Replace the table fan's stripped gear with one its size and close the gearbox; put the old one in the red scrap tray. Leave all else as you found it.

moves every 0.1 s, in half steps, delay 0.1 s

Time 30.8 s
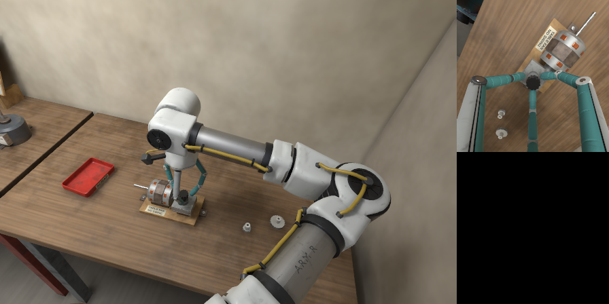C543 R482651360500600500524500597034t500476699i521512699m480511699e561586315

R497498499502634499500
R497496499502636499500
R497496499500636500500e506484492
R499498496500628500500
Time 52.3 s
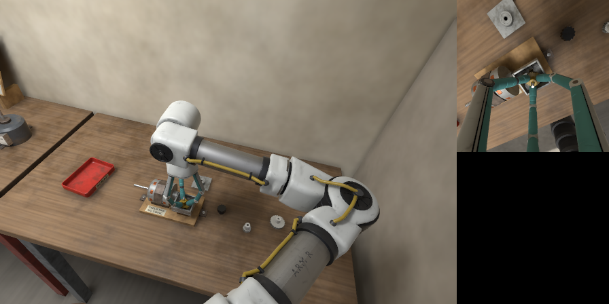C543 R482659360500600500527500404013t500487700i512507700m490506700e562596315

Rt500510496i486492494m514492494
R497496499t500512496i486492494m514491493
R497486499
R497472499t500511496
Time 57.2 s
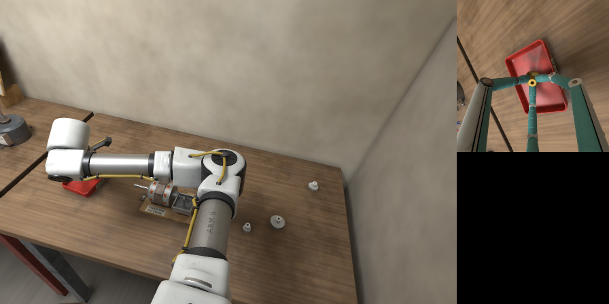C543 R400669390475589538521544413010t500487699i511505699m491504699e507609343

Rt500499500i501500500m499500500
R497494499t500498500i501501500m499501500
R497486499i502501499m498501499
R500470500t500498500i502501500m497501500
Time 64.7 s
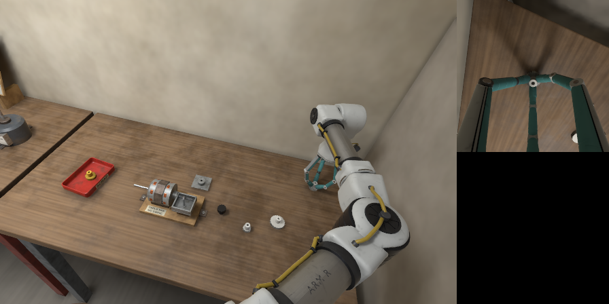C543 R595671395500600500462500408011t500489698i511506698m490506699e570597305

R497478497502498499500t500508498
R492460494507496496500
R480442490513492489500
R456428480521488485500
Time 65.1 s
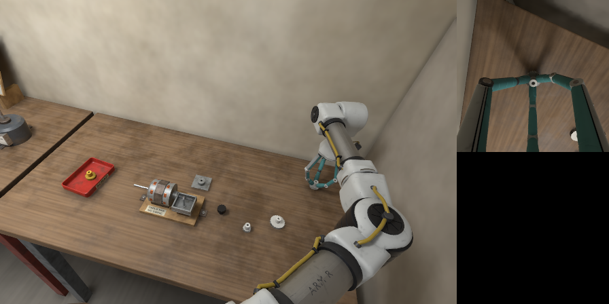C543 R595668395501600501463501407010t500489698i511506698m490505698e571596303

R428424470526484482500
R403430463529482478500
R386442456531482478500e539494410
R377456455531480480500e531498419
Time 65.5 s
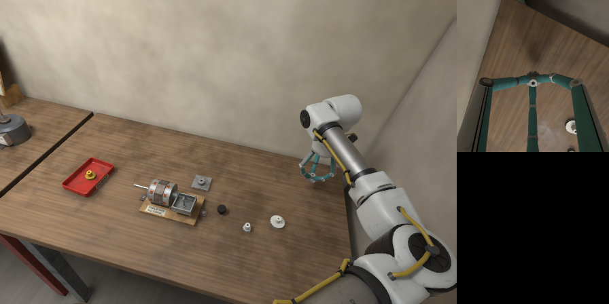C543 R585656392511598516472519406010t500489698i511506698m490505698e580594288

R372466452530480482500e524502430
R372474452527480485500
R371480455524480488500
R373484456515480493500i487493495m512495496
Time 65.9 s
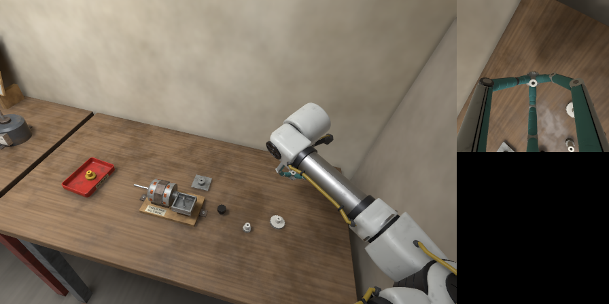C543 R564649385520591536486539409010t500489698i511506698m490505698e585594275

R374486460506480498500
R377488461495480504500
R377490463483480507500e488484542
R384490465472480511500e481476558
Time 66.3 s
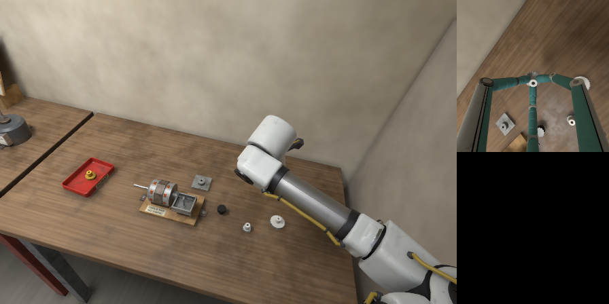C543 R542646379518588544498545411010t500489698i511506698m490506699e585594275

R390490471466482513500e473472569
R393492473462482512500e469474575
R389494472461482510500e462476581
R383496467463482509500e453478586
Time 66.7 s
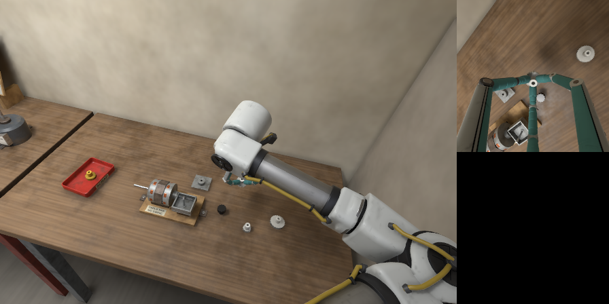C543 R522646372508595529507528404010t500489698i511506698m490506699e580590287

R379496467466480506500
R381496468472482505500
R387498468480482502500
R403500472486484502500
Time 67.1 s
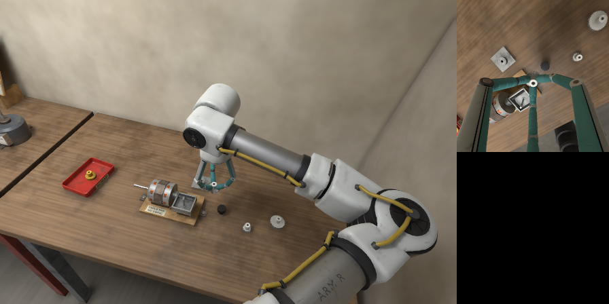C543 R501646366501600509517508402010t500489698i511506698m491506699e571586303

R419500475490488501500
R437500480492490500500
R455502485e481496521
R472502490496496501500
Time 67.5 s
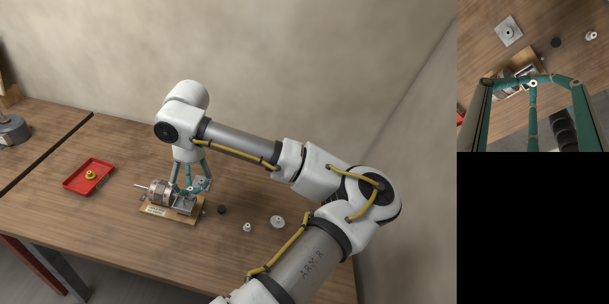C543 R486646361500600501525501403010t500489698i511506698m491506699e563585313

hold
hold
hold
hold
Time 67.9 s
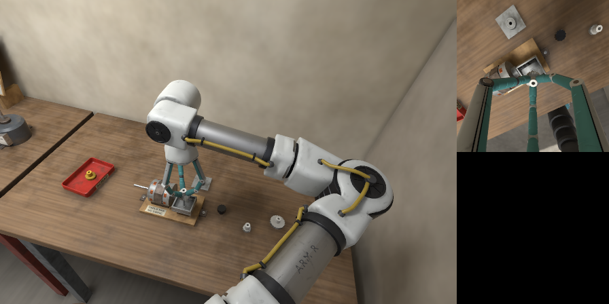C543 R482647360500600499527499404010t500489698i511506698m491506699e561584315

hold
hold
hold
R498500501
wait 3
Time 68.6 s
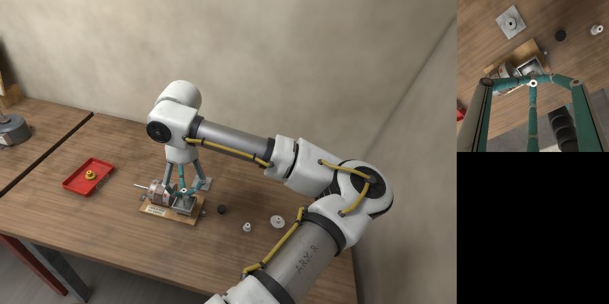C543 R482647360500600499527500404010t500489698i511506698m491506699e561584315

hold
R496500499
R496504499
R496508499499500498500
R496512499
R497516497
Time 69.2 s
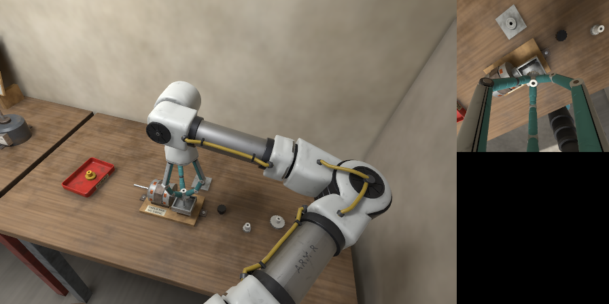C543 R482648360500600499527499404010t500489698i511506698m491506699e561585315

R497520497
R497526499
R497532499
R497534499
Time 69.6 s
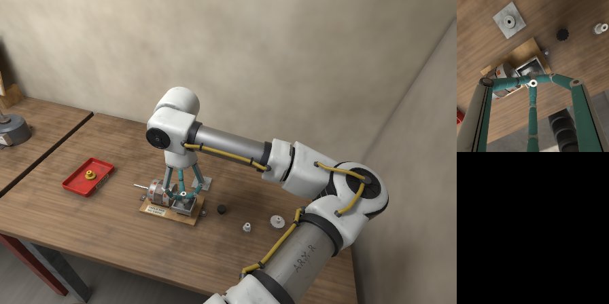C543 R482652360500600499527499404010t500489698i511506698m491506699e561587316

R499532498
R499526498
R497518499
R497510499
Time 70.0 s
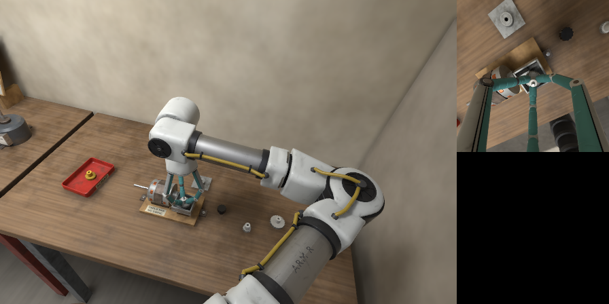C543 R482658360500600499527499404010t500489698i511506698m490506699e561590316

R497506499
hold
hold
Rt500506498i490495496m509496497
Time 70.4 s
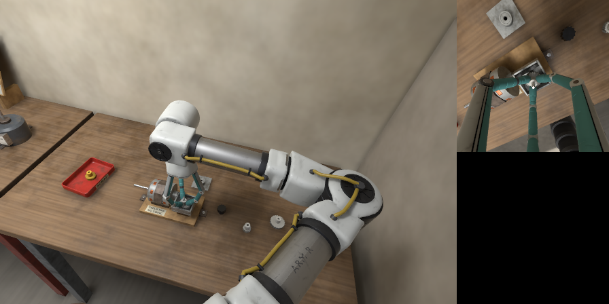C543 R482659360500600499527499404010t500489698i511506698m491506699e561591316

Rt500502499i496498499m503499499
R497498499t500499500i501500500m499500500
R497496499t500499500i501501500m499501500
R497486499t500498500i502501500m498501500
R497472499t500498500i502501500m498501500
R499454504t500494500i505503500m495503500
R502444514t500488500i510506500m490506500e499470498
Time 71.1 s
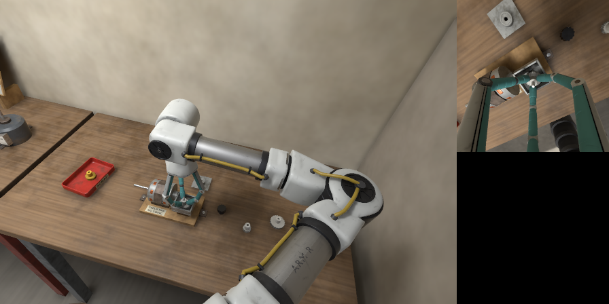C543 R482658360500600499527499404016t500486699i513508699m488507699e561591316

R514456546t500489501i509505501m490506501e495476504
R527476580t500492501e490490509
R537498606500500500500e483506518
R540512613e479512521
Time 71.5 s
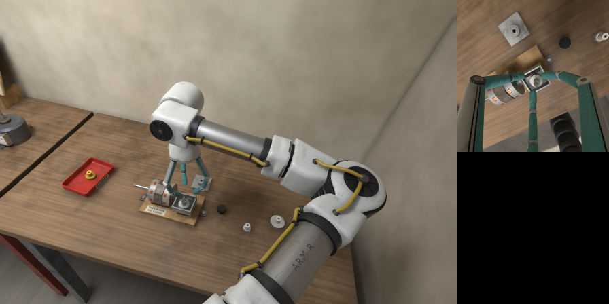C543 R484650367500600499527499404039t500474699i523513699m478513700e560586317

R534530602m499500500
R529544585
R518554559504500499500
R513556534
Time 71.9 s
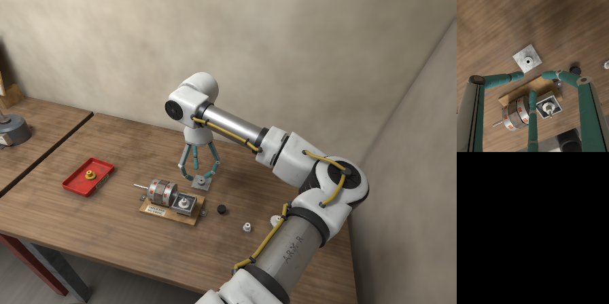C543 R491655386500600498527498404041t500473700i523513700m477513700e555589321

R504546513
R499534504
R498516501
hold
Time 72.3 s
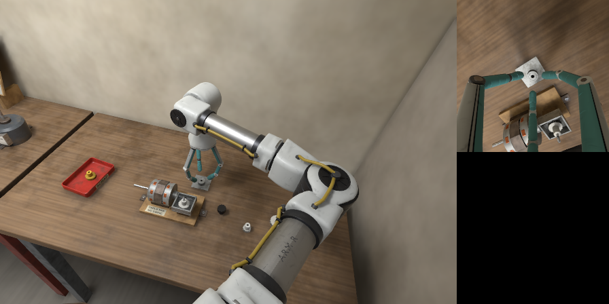C543 R493664390500600500527500404041t500473700i523513700m476513700e554594322

hold
hold
R497506499
R498516501
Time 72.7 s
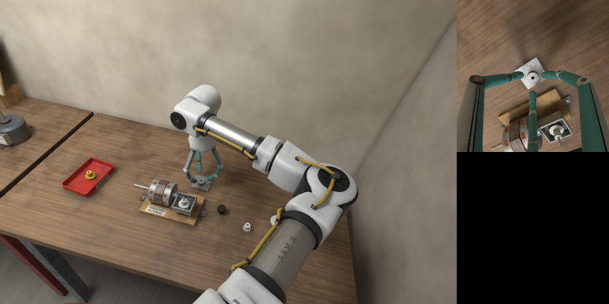C543 R493665391500600500527500404041t500473700i523513700m476513700e555595322

R497526499
R497530499
R497526499
R499518498
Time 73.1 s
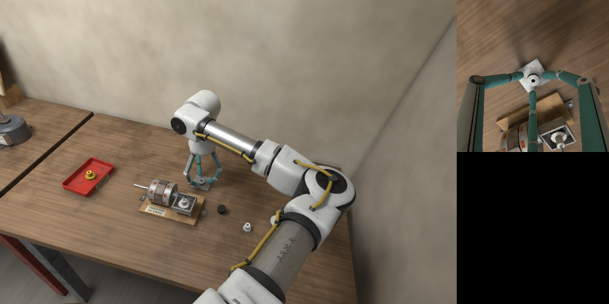C543 R493670391500600500527500404041t500473700i523513700m476513700e554597322

hold
hold
R497498499
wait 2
Rt500506500i495497500m505497500
Rt500510500
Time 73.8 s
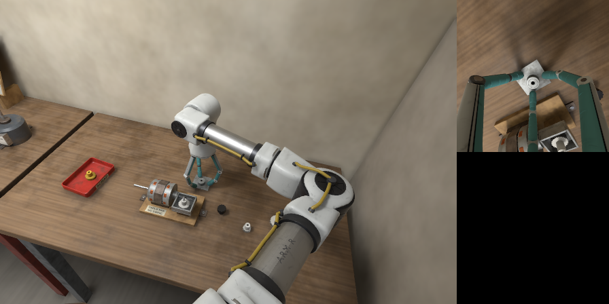C543 R493671391500600500527500404041t500473700i523513700m476514700e555598322

Rt500505500i495497500m505497500
Rt500505500i495497500m505497500
Rt500503499i496498499m504498499
Rt500508498i492495497m509495497
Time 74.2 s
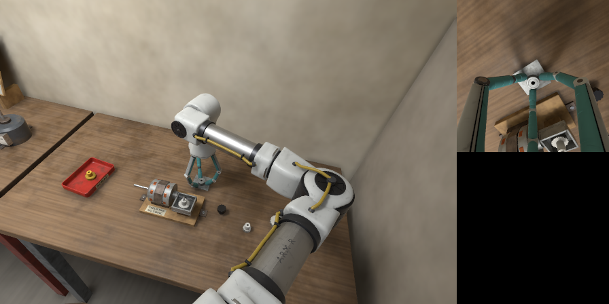C543 R493671391500600500527500404027t500480700i517510700m482510700e554598322

Rt500510497i488493496m511494496
Rt500507498i491495497m508495497
R497490499i491495497
R497478499i491494497m508495497
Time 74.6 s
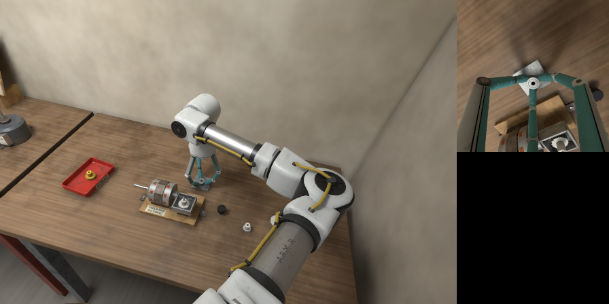C543 R493672391500600500527500404021t500484699i515509699m485509699e554598322

R497456497t500507498m509496497e503476497
R496430493e503464497
R492408480t500508498i490493497m510495497e506454494
R486392461500502500500t500509497i489492496m511494496e511450488
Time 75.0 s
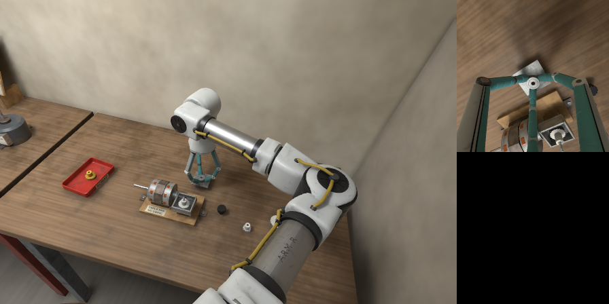C543 R493665391500600500527500404021t500484699i515509699m485509699e555595322

R476396436i487492495m512493496e519452479
R468414411e523458474
R463442394e523472474
R459470389498502501500e525484473
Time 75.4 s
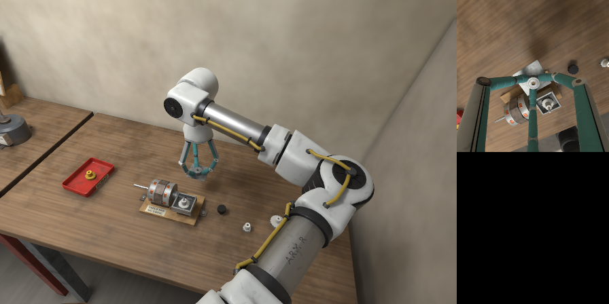C543 R490648381500600501526501403020t500484699i515509699m485509699e557586319

R465494400e519496479
R471512419e516506484
R479524446e512512490
R487528473
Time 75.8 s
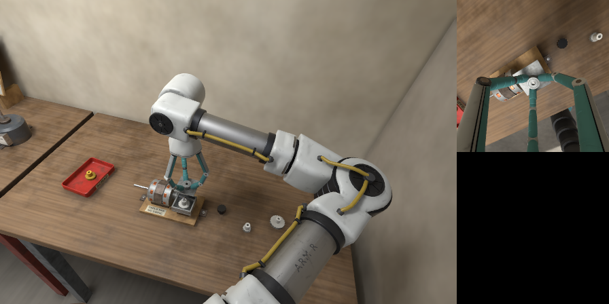C543 R483646363500600501525501403020t500484699i515509699m485508699e561584315

R493522490
hold
hold
hold
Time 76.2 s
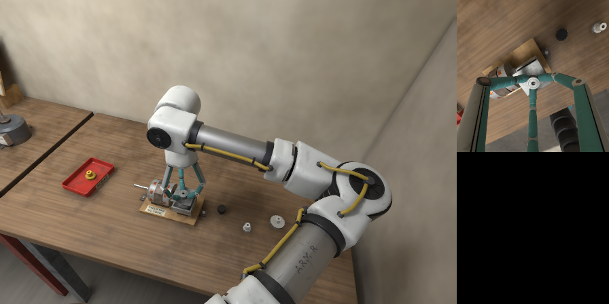C543 R482650360500600500525500403020t500484699i515509699m485508699e561586315

R500506500
R501516502497498499500
R501522502
R498522501
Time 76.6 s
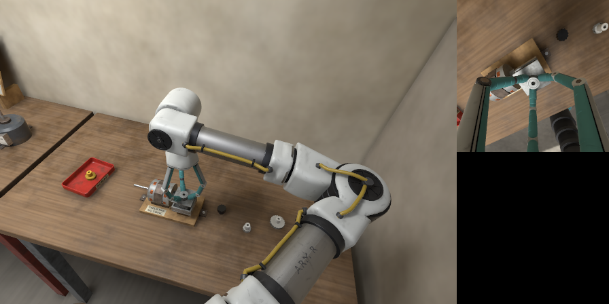C543 R482652360500600499526499403020t500484699i515509699m485508699e562587315

R497518499
R497514497502500499500
R497510499m513495496
R497508499
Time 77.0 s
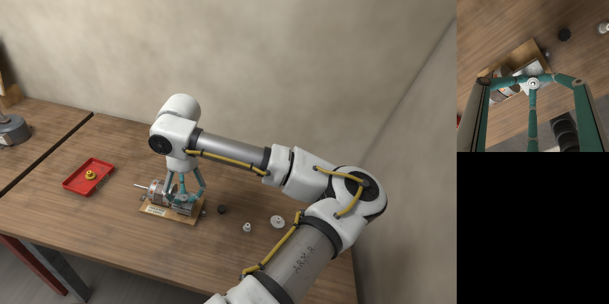C543 R482656360500600499526499403020t500484699i515509699m485508699e561589315

R497506499
R497506499
R497506499
hold
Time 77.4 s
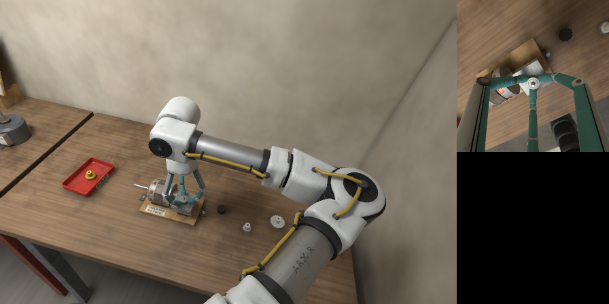C543 R482657360500600499526499403020t500484699i515509699m485509699e561590315

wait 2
R499498498t500504499i494496498m506497498
Rt500501500i499500500m500500501
Rt500499500i501500500m499501500
R497496499t500499500i502501500m499501500
R497488499t500498500i502501500m498501500
R499476498t500497500i502501500m498502500
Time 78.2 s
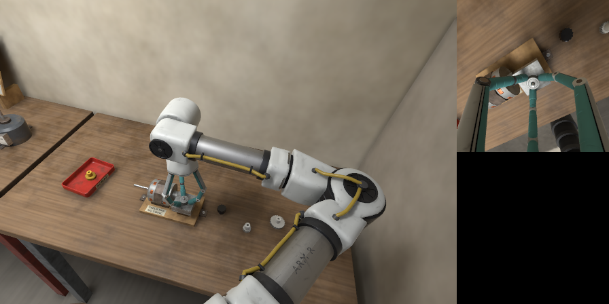C543 R482658360500600500526500403024t500482699i516510699m484510699e562590315

R504460499500498500500t500491500i507504500m493504500
R517452501500496500500
R547462504500490500500t500494500
R580480508500484500500e546498446
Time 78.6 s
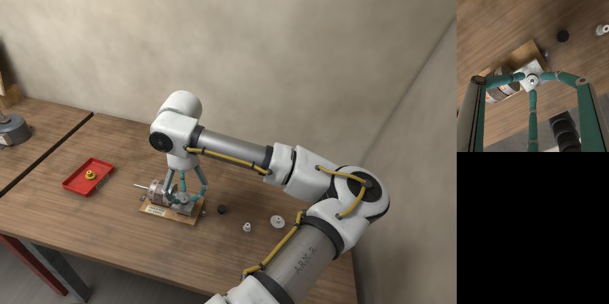C543 R484651361500600500527500404040t500474699i523514699m477513699e563587313

R604500511500478500500i501500500e556510432
R609516512500476500500e554516431
R595534510500478500500
R574548508502482499500
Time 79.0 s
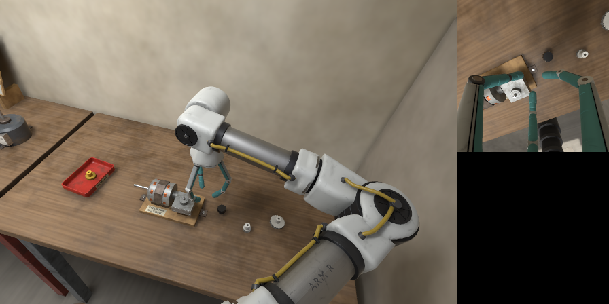C543 R500651362500600500538500407042t500473699i524514699m476514699e570588305

R547554504501484497500
R526552502501486497500
R508542500
R502530499500496500500
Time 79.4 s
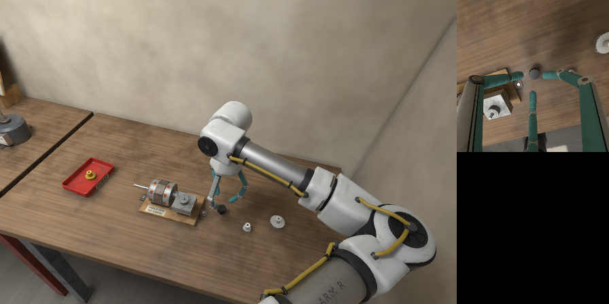C543 R511660364500600500548500412042t500473699i524514699m476514699e575593298

R497516499500498500500
hold
hold
hold
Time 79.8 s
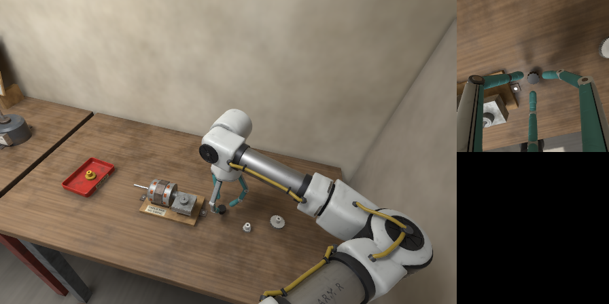C543 R511664364500600500549500413042t500473699i524514699m476514699e575596298

R499506496
R498516494
R498526494
R497530497
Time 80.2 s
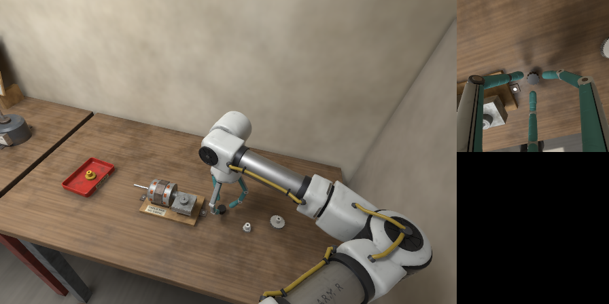C543 R511666363500600500550500413042t500473699i524514699m476514699e575596298

R497526499
R497518499502500499500
R497508499
hold
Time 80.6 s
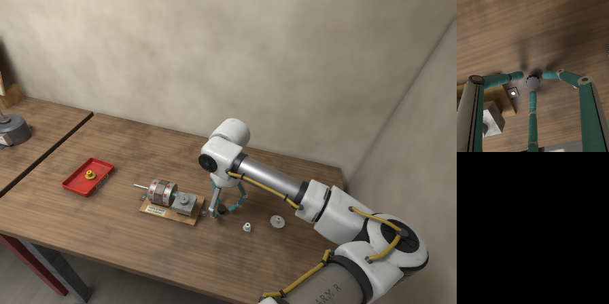C543 R511671363500600500550500413042t500473699i524514699m476514699e575599298

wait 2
Rt500505500i496497500m504497500
Rt500510500i491495500m509494500
Rt500501500i499499500m501499500
Rt500504499i493496498m507496498
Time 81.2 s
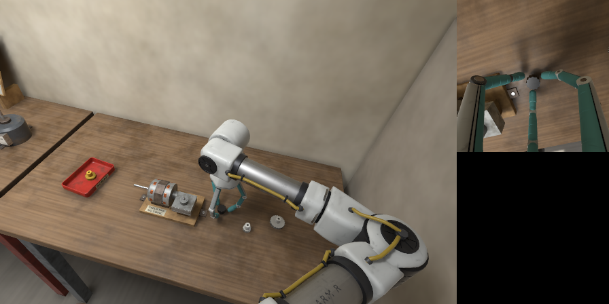C543 R511671363500600500550500413033t500478699i520511699m480511699e575599297

Rt500502500i498499500m502499500
hold
Rt500499501i501501501m499501501
Rt500503499i494496498m507496498
